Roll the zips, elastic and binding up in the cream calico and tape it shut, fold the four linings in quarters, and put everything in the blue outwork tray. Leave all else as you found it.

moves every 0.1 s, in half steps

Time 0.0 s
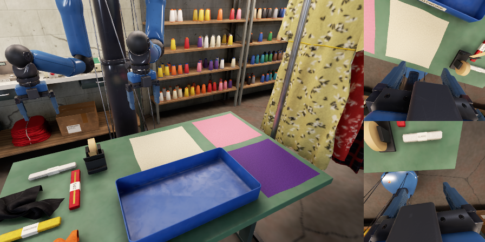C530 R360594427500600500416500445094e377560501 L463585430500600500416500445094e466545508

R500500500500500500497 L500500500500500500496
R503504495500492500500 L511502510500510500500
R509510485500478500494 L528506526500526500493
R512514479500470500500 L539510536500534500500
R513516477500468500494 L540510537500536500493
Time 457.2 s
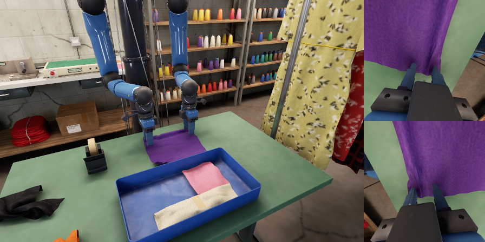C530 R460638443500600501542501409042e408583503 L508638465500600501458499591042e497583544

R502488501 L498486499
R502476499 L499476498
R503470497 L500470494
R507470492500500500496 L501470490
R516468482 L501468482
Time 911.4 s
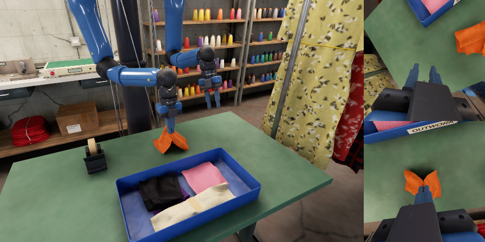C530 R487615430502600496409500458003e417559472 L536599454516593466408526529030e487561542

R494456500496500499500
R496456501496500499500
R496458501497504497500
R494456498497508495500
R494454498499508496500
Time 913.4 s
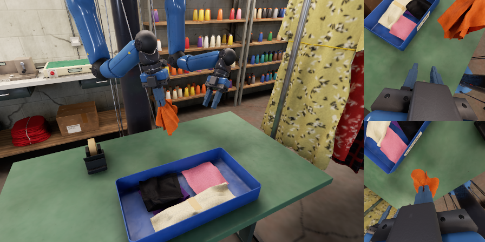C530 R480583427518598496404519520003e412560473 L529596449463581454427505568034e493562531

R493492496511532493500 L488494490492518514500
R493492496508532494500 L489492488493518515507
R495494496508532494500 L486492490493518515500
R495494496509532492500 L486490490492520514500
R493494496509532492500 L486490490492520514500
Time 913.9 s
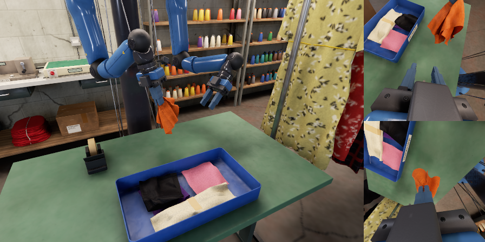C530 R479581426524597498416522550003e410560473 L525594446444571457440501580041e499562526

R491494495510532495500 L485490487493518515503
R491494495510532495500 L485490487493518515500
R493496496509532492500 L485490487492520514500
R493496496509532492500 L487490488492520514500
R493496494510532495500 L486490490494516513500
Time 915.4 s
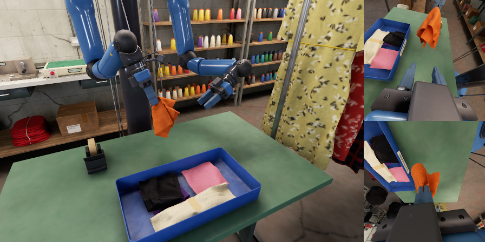C530 R475580423535594497463517591003e405561476 L521591442426557465458500591044e507560518

hold
hold
hold
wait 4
R500498500496486501500
R500498500490474499500
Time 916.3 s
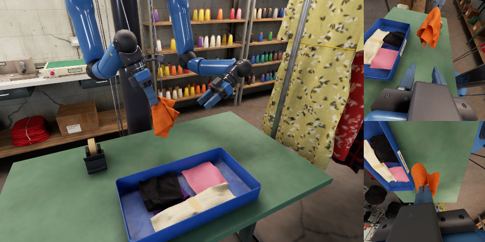C530 R474580423535594497459518589003e405561476 L521591442426557465458500591044e507560518

R500500500488470498500
R499500502487468500500
R500500500487468500500
R500500500488468498500
R500500500488470498500
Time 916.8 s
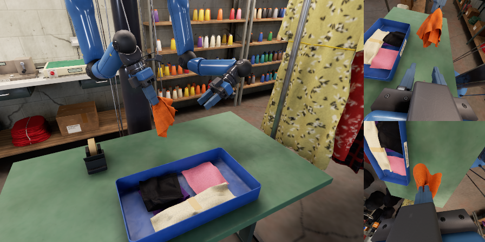C530 R475580423537593497435528571003e404561476 L521591442426557465458500591044e507560518

R500498500487470500500
R500498500487468500500
R500498500488468498500
R500500500488470498500
R500500500487470500500
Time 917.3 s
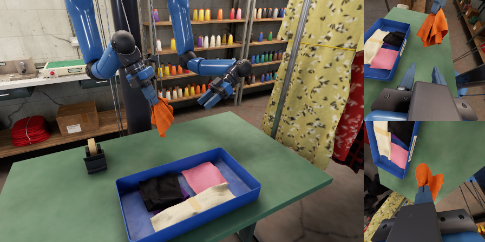C530 R475580423538592497418536545003e403561477 L521591442426557465458500591044e507560518

R499500502487468500500
R500498500488468498500
R500498500488468498500
R500500500487470500500
R500500500487470500500
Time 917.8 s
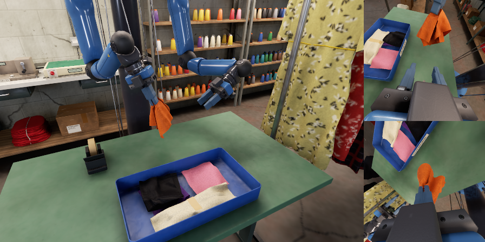C530 R475580423539592497409539514003e403562477 L521591442426557465458500591044e507560518

R499500502487468500500
R499500502488468498500
R500498500488468498500
R500498500487470500500
R500500500487470500500
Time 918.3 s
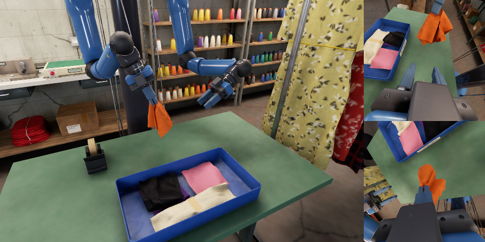C530 R475580423540591498410539481003e403562477 L521591442426557465458500591044e507560518

R500500500488468498500
R498500499488468498500
R500500500487470500500
R500500500486470498500
R500498500486470498500
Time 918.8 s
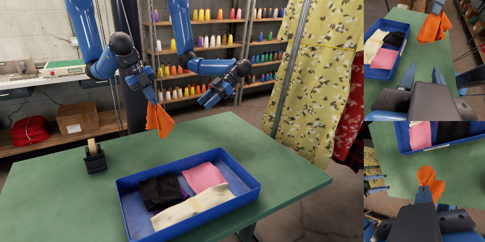C530 R475580423542591499421536451003e403562477 L521591442426557465458500591044e507560518

R499498502486470498500
R500500500486470498500
R500500500486470498500
R500500500486470498500
R500498500486470498500
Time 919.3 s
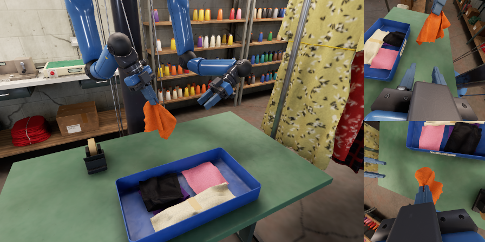C530 R475580423544590500440529426003e402562478 L521591442426557465458500591044e507560518

R499500502486470498500
R499500502487468496500
R500500500487468496500
R500498500486470498500
R500498500486470498500
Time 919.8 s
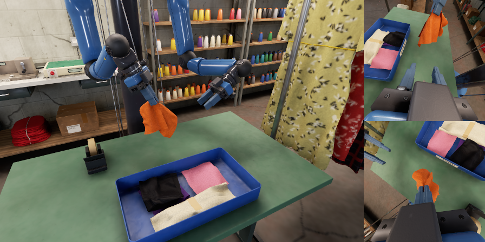C530 R475580423546589501465519408003e402562478 L521591442426557465458500591044e507560518

R500500500486470498500
R500500500486470498500
R500500500486470498500
R500500500486470498500
R500500500488470498500
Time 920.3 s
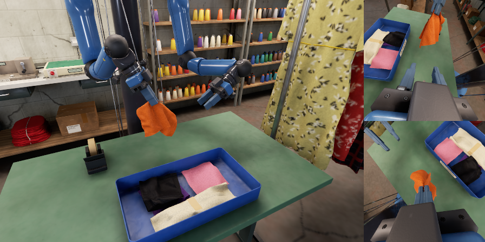C530 R475580423547588503494507400003e402562478 L521591442426557465458500591044e507560518

R500500500488470498500
R500500500486470498500
R498498501486470498500
R498498501486470498500
R500498500486468498500
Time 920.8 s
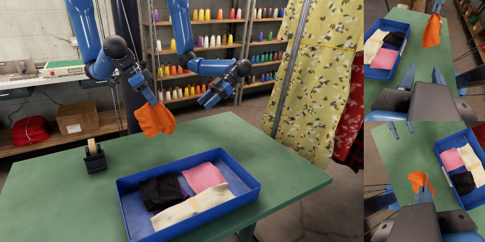C530 R474580423548588505523494403003e402562477 L521591442426557465458500591044e507560518

R500500500487472496500
R500500500492484498500
hold
hold
R500500500500500500500
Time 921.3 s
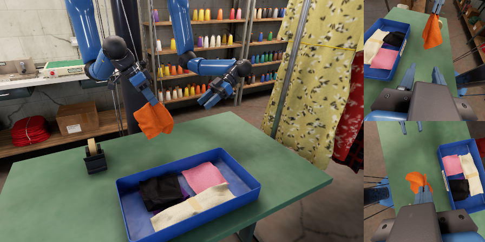C530 R474580423548587507536488407003e402562477 L521591442426557465458500591044e507560518

hold
hold
hold
hold
hold
hold
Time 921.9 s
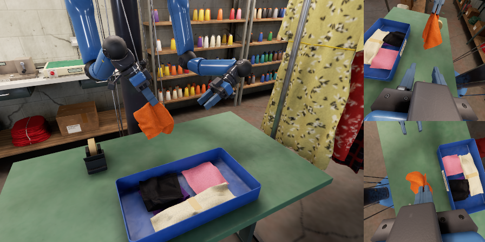C530 R474580423548587507536488407003e402562477 L521591442426557465458500591044e507560518

hold
L498502499499500502503
L489508497498500506500
L481516492498500508500
L478520489495500509500
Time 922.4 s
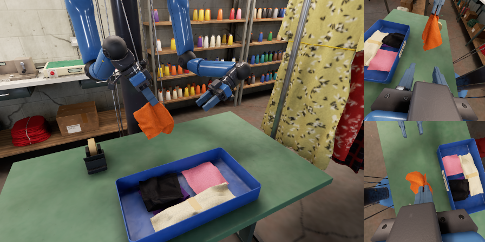C530 R474580423548587507536488407003e402562477 L519593441424554464458500591047e506560518

L476518489495500511500
L476518491495500511500
L476518491495500509500
L476518489495500509500
L478520489495500511503
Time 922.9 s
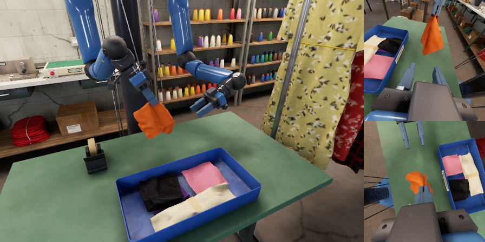C530 R474580423548587507536488407003e402562477 L512598438419545462458500591047e505561518

L478520491495500511500
L478518491495500509500
L478518491495500509500
L478518489495498509500
L487510494498498506500
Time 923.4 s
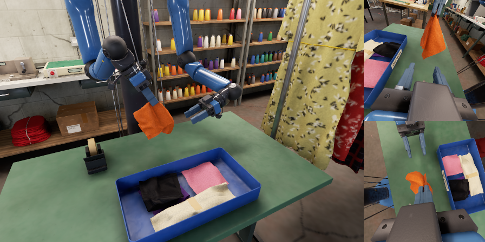C530 R474580423548587507536488407003e402562477 L506604435415535460458501591050e506560517

L496502499
hold
hold
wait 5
L493506504497494503497
L484512506493486508496
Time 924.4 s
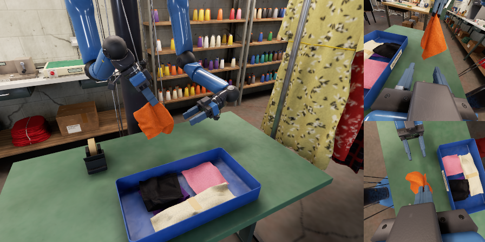C530 R475580423548587507536488407003e402562477 L504605435416532457454500589050e505561518

L480514504493482510500
R499498502 L480514502495482509500
L481512501495482509500
L482510497493482508496
L483510495493480508500
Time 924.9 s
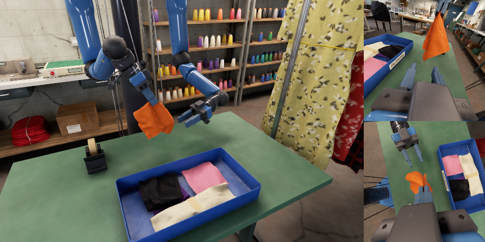C530 R474580423548587507536488407003e402562477 L499608435422522441439501580042e498562525

L483508493493480508500
L481506492493482508500
L482506490495484509497
L480506490496490505500
L479506487
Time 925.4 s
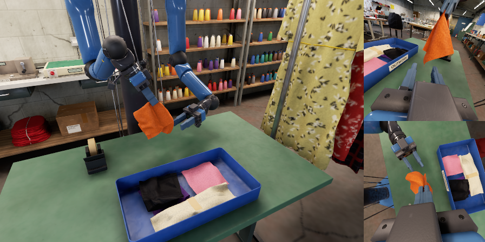C530 R474580423548587507536488407003e402562477 L494610433430514430429500571039e494562530

L480506483
L479504481
L479504479
L480502477500500500497
L478502475
